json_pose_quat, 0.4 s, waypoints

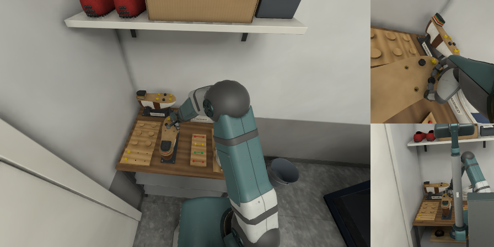R 565 289 126, 0 0 -100, 88 48 0, 11, tips 16 29 107, 21 65 108, 7 45 69. Base. Head 5 50. Camera 17 180 813, 64 6 -77, 9 -100 0
{"arm": {"position": [0.565, 0.289, 0.126], "rotation": [0.000, -0.512, -0.859, 0.001], "gripper": 0.011, "thumb": [0.016, 0.029, 0.107], "index": [0.021, 0.065, 0.108], "middle": [0.007, 0.045, 0.069]}, "base": [0.000, 0.000, 0.000], "head": [0.088, 0.874]}

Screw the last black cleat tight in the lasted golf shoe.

{"arm": {"gripper": 0.000, "thumb": [0.011, 0.040, 0.104], "index": [0.025, 0.053, 0.105]}, "base": [0.000, 0.000, -0.001], "head": [0.089, 0.874]}
